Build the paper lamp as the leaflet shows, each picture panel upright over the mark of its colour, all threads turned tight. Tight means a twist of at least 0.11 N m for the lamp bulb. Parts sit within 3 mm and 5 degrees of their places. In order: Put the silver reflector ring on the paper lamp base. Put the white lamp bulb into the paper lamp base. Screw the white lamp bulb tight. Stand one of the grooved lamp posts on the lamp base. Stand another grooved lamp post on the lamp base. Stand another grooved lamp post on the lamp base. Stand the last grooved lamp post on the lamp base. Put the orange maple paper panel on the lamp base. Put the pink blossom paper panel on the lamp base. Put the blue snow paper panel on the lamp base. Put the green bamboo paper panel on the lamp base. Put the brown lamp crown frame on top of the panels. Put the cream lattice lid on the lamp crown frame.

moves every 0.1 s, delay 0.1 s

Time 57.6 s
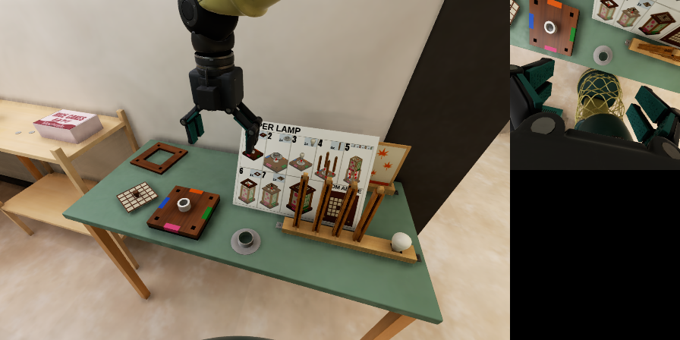C540 R484566348500600500596500472112e574466280 E516540

hold
R500498500
R500493500e500493500
R500486500e500486500
R499481500e500481500
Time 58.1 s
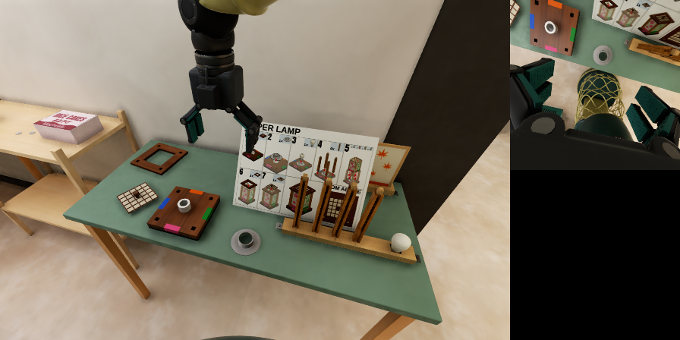C540 R484565349500600500596500472112e574466279 E516540

R499476500e500479499
R500474500e500478498
R500477499e500479499
R500480499e500480500
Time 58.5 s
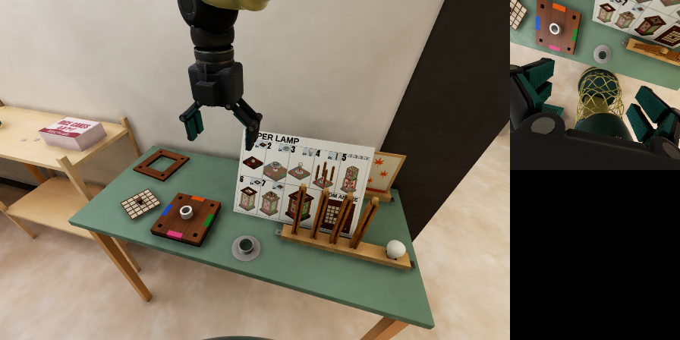C540 R484564349500600500596500472112e575466279 E516540

R500481500e500480500
R500480500e500480500
R500479500e500480500
R500480500e500480500
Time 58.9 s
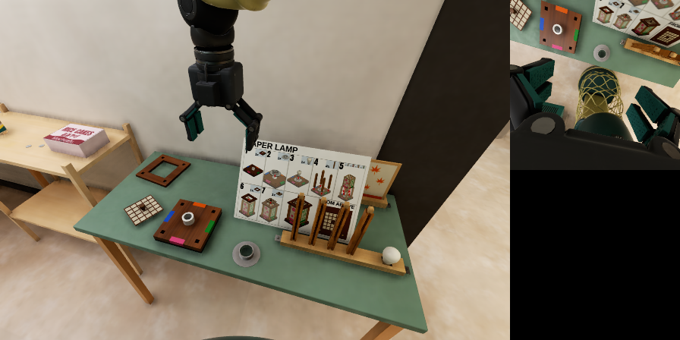C540 R484563349500600500596500472112e575466279 E516540

R499481500e499480501
R499481500e499480501
R500480500e500480500
R500480500e500480500
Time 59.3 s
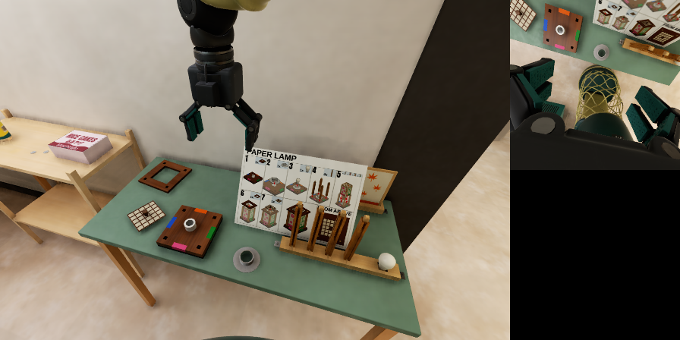C540 R484564349500600500596500472112e575466279 E516540

R500482500e500480501
R500487500e500481503
R500494500
hold
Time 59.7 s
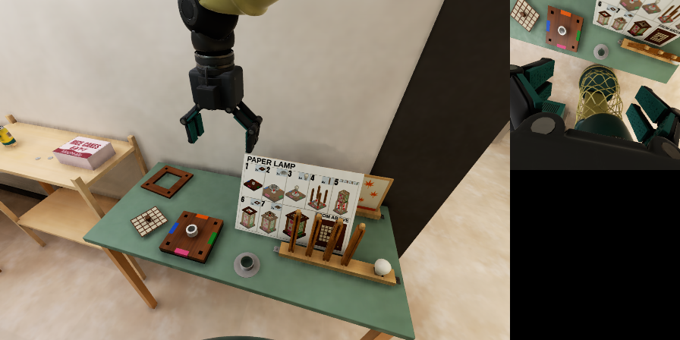C540 R484566349500600500596500472112e574466280 E516540

hold
hold
hold
hold
B500500503
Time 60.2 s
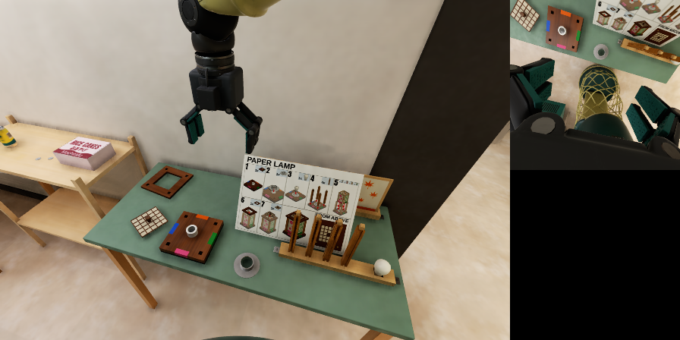C540 R484566349500600500596500472112e574466280 E516540

B500500510
B500500520
R498500500 B500500529
B500500538
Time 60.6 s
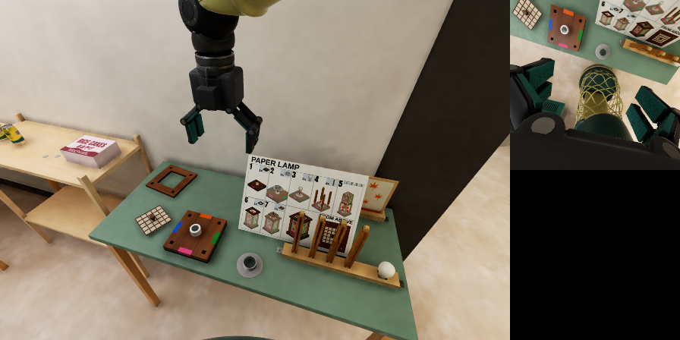C540 R484565349500600500596500472112e573466281 E516540

B500500547
B500500554
R499499500 B500500561
B500500567
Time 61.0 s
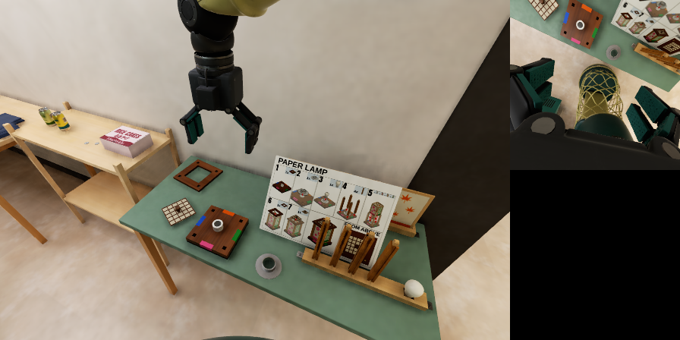C540 R484565349500600500596500472112e572466282 E516540

R498500500 B500500572
B500500576
B500500579
B500500581
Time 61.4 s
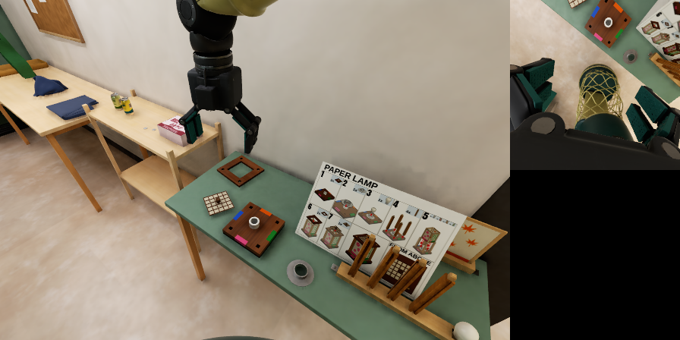C540 R484565349500600500596500472112e572466282 E516540

B500500582
B500500581
B500500579
B500500577
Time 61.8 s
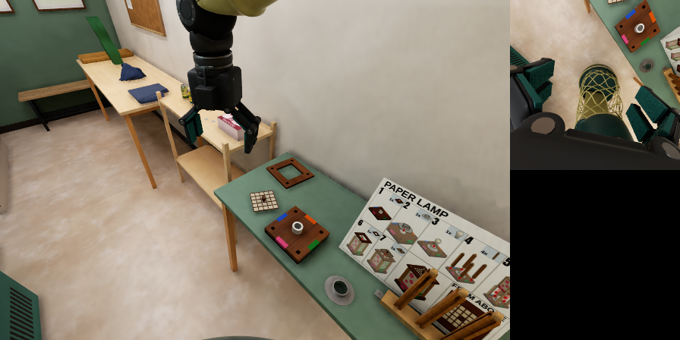C540 R484565349500600500596500472112e572466282 E516540

B500500573
B500500568
B500500562
B500500556
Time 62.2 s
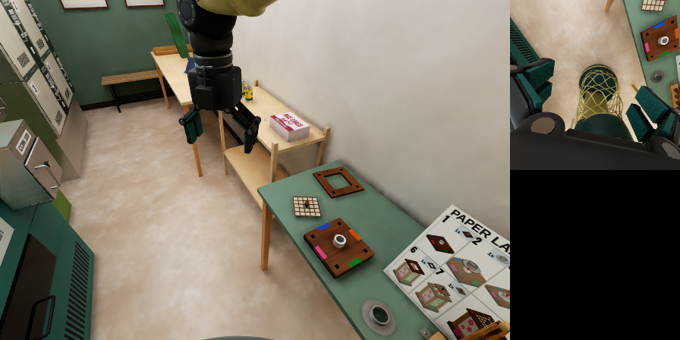C540 R484565349500600500596500472112e572466281 E516540

R501500499 B500500548
B500500540
B500500531
R501499500 B500500522
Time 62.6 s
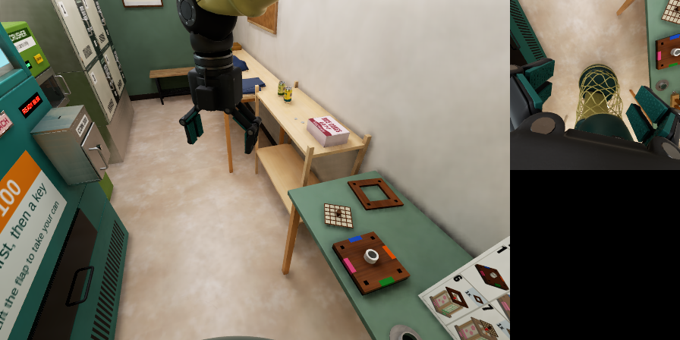C540 R484566348500600500596500472112e573466280 E516540

B500500513
B502500508
R501500500 B510500515
B523501531
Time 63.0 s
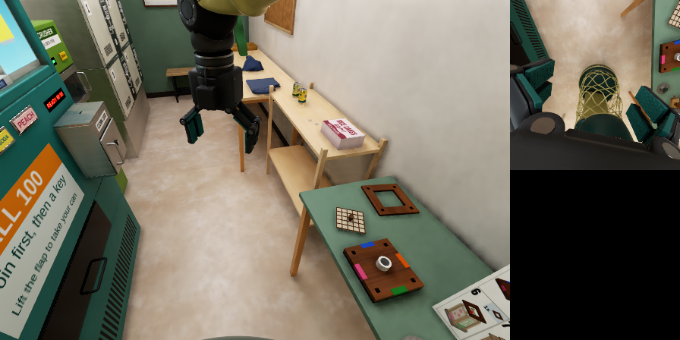C540 R484565349500600500596500472112e574466282 E516540

R499502504 B534501547
B541502556
R498501501 B544502561
R498499498 B542502558
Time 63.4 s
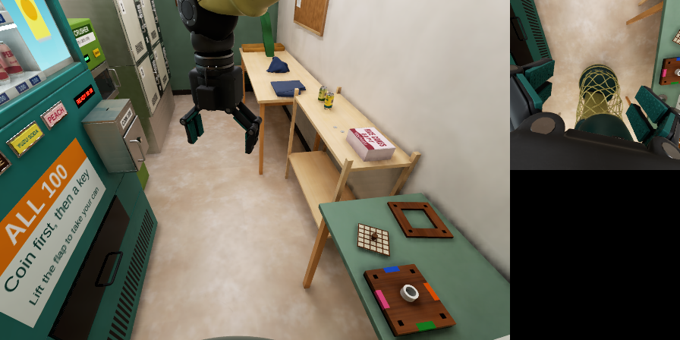C540 R484566348500600500596500472112e573466283 E516540

B535502548
B524501533
R500499498 B511500513
R502498496 B503500498
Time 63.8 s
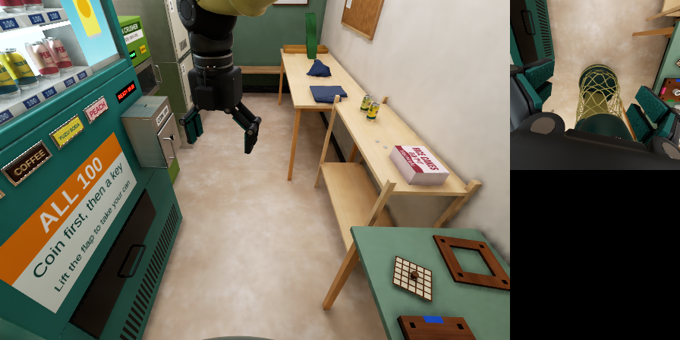C541 R484566348500600500596500472112e574466278 E516540

B500500487
B500500477
B500500468
B500500459
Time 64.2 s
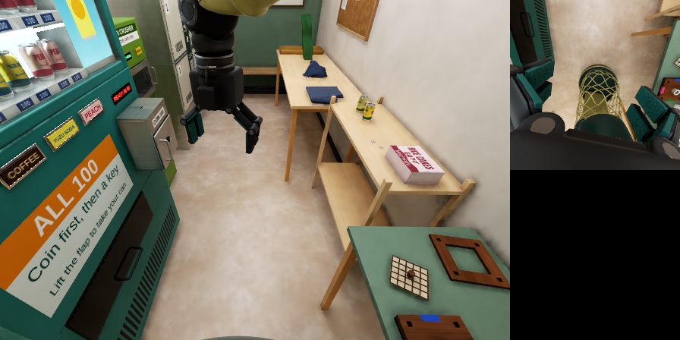C540 R484566349500600500596500472112e575466278 E516540

R501499498 B499500450
B499500443
B500500437
B500500432
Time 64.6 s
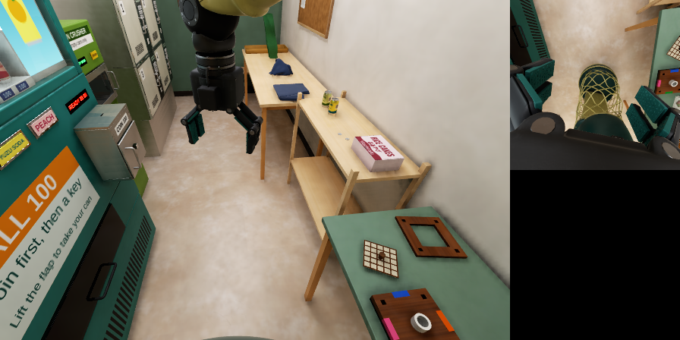C540 R485565349500600500596500472112e576466278 E516540

R500500500 B500500427
B500500423
R501499499 B500500420
B500500419
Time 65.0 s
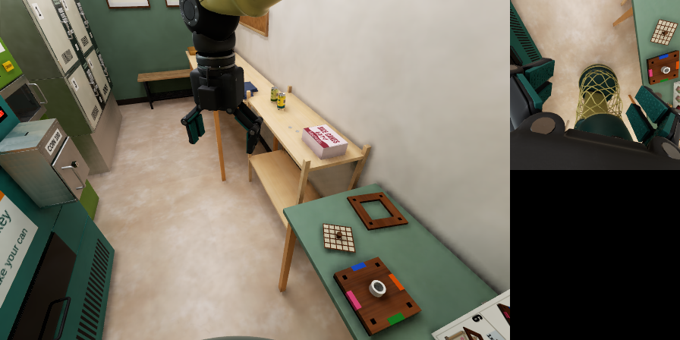C540 R485565349500600500596500472112e577466277 E516540

B500500419
B500500419
B500500421
B500500425
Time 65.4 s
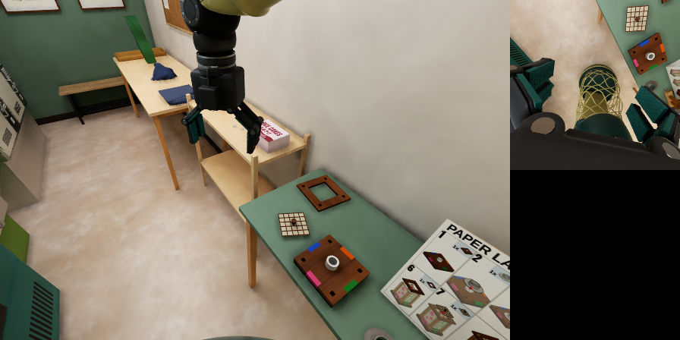C540 R485565349500600500596500472112e577466277 E516540

R499500500 B500500430
B500500434
B500500441
B500500448
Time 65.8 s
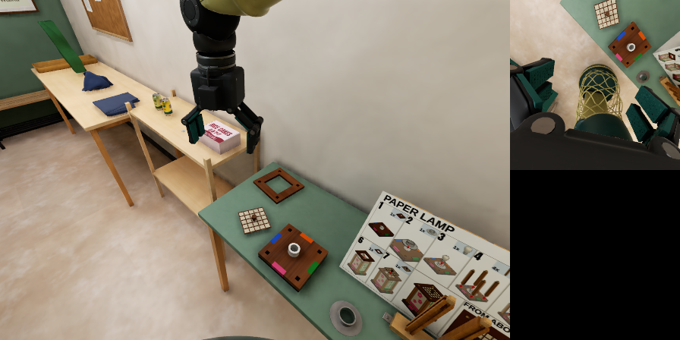C540 R485565349500600500596500472112e576466278 E516540

R499500500 B500500456
B500500464
R498500500 B500500473
B500500482
